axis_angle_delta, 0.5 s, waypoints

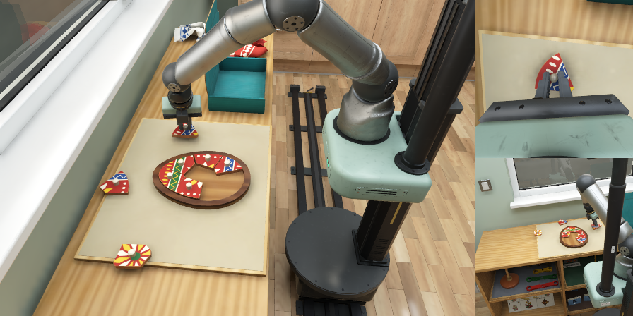R 573 -3 49, 6 -32 -94, -98 -18 0, 15. Base. Camera 334 895 739, 6 -74 -67, -100 -9 0

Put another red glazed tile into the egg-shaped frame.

position: -1.9 2.3 3.5; rotation: 0.01 0.00 1.00 23.2; gripper: 0.0
base: 0.0 0.0 0.0
